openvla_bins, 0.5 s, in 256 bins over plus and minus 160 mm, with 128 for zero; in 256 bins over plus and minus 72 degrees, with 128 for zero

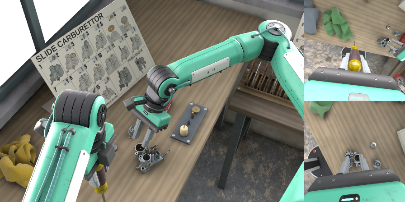R -33 114 1140, -30 81 51, -69 -55 47, 30. L -113 157 815, 5 67 74, 41 -70 59, 31. Base. Camera 1053, -1 -65 -76

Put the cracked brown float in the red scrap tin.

127 125 137 106 111 143 69 128 128 128 128 128 128 0 128 128 128
